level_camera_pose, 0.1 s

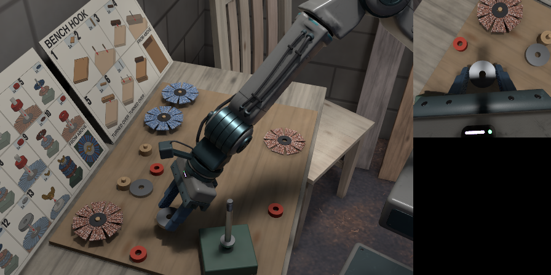R -71 709 599, -51 85 -15, -30 -1 95, 49. Base. Camera 767, 0 65 76, 100 -1 0
R482677400449585485470499595049 B500500500

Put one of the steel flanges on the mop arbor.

R482665400449585486471499596039
